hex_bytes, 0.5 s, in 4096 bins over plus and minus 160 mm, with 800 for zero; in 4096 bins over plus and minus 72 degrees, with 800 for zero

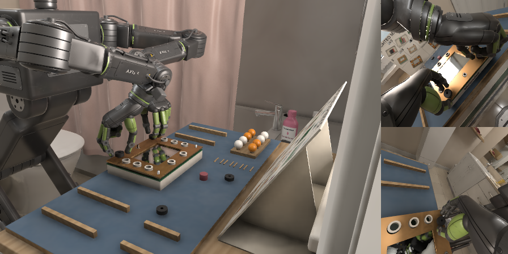R -179 353 777, -1 100 0, -94 -1 -34, 28, tips 15 26 124, 24 68 125, 6 68 125, -10 40 66, -22 39 60. L -106 350 908, 0 100 0, -68 0 73, 28, tips 15 -25 124, 24 -69 125, 7 -68 125, -10 -40 66, -21 -39 59. Base. Camera 423, 1 34 94, 100 -3 0

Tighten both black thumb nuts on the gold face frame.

8028008338008006DBB5C8008008008008008008008008008008008008008008008027F68338018046DBB5A800800800800800800800800800800800800800800800800800800
